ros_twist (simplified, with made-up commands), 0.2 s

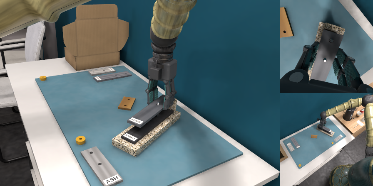R 687 -512 102, 3 -3 -100, -17 -98 3, 50. Base. Camera -57 -766 515, 82 37 -45, 43 -90 5

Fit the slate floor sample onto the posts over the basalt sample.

twist: {linear: {x: 0.000, y: 0.001, z: -0.062}, angular: {x: 0.07, y: 0.05, z: 0.00}}
gripper: {position: 0.038}
cmd_vel: {linear: {x: 0.000, y: 0.000}, angular: {z: 0.00}}
